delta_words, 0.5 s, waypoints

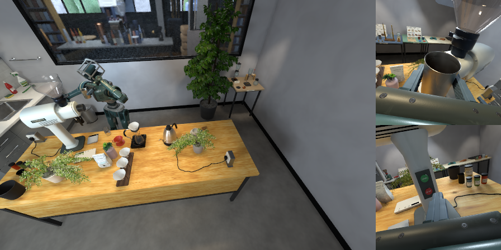R -1381 1041 1120, 6 9 -99, -100 -1 -6, 0. L -995 721 1165, -33 23 -92, -94 1 34, 57. Base. Camera 1274, 0 70 71, 100 0 0

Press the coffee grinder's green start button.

R right 4 up 8 near 1 tipaway 0 open 1 L left 49 up 180 away 19 tipnear 7 cw 5 tipleft 9 close 10 B500500500
